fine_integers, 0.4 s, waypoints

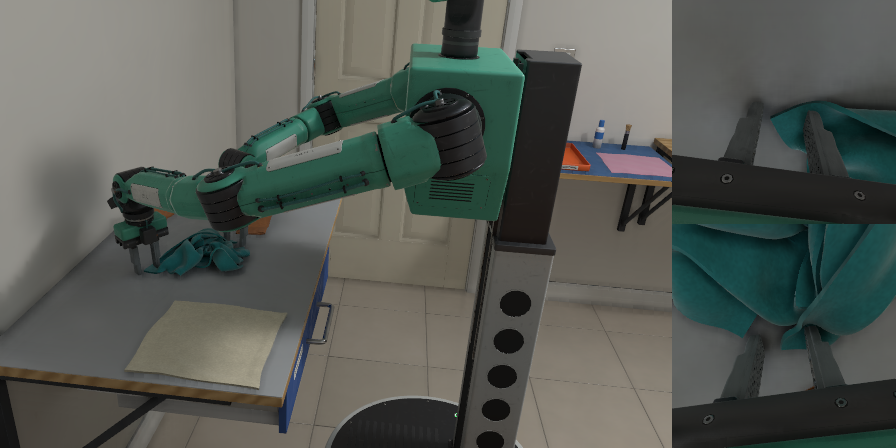R 563 -152 814, 6 -1 -100, 97 -25 6, 36. L 727 28 814, -4 -5 -100, -65 -75 6, 36. Base. Camera 155 1264 1523, 9 -91 -41, -99 -12 4
56278,-15231,81434,24490,19023,658,3627,72705,2797,81391,28892,-10759,-330,3637,0,0,0

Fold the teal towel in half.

57000,-15404,81259,24525,19049,600,1699,72217,2323,81115,28980,-10721,-330,1622,-7,-20,-1
